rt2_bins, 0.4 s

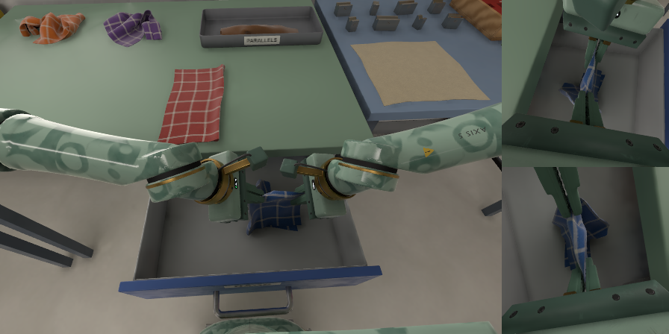R 400 -115 806, 23 30 -93, 97 3 25, 4. L 391 -28 843, 21 -55 -81, -97 -2 -24, 3. Base. Head -3 56. Camera 176 -4 1271, 56 -3 -83, -5 -100 0

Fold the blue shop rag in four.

0 151 134 141 128 109 128 255 149 134 141 128 109 128 255 128 128 128 128 128
